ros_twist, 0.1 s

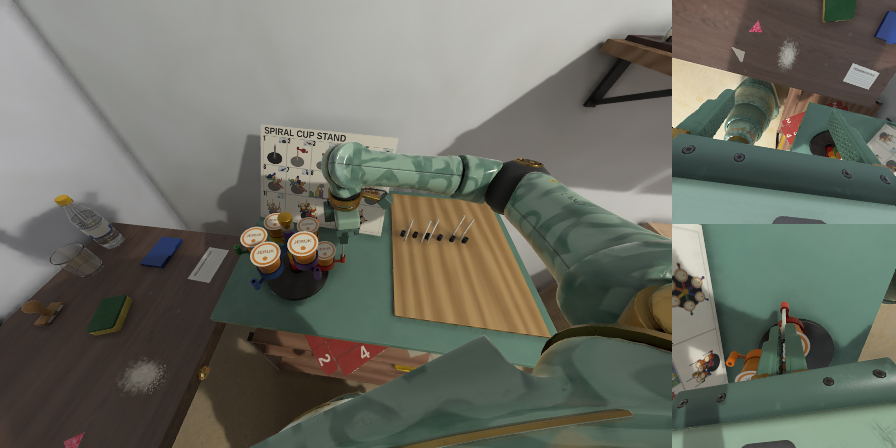R 444 -170 136, 0 0 -100, -97 24 0, 5. L 361 387 347, 0 0 -100, 89 -45 0, 110. Base. Camera 124 -28 577, 62 -24 -75, -36 -93 0

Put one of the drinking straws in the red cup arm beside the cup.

right_twist: {linear: {x: -0.008, y: 0.003, z: -0.018}, angular: {x: 0.00, y: 0.00, z: 0.00}}
right_gripper: {position: 0.007}
left_twist: {linear: {x: 0.000, y: 0.000, z: 0.000}, angular: {x: 0.00, y: 0.00, z: 0.00}}
left_gripper: {position: 0.110}
cmd_vel: {linear: {x: 0.000, y: 0.000}, angular: {z: 0.00}}
